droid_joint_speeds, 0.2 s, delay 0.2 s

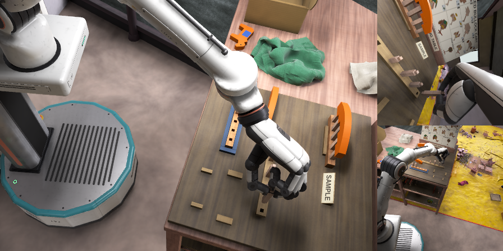R joints 25 41 76 -68 27 18, 761 -442 123, -8 -61 -79, 97 -23 7, 0, tips 24 50 154, 26 79 156, 9 62 98, -14 57 88, -30 57 79. Torso joints 532. Base. Camera 554 -720 838, 1 54 -84, 100 6 5

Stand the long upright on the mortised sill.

[-0.33, -0.35, 0.58, -0.60, 0.22, 0.74, 1.00, 0.000, 0.000, 0.000, 0.000, 0.000, 0.000, 0.000, 0.000, -0.012, 0.004, 0.002, -0.012, -0.002, 0.002, -0.006, 0.000, 0.000, 0.000, 0.00]
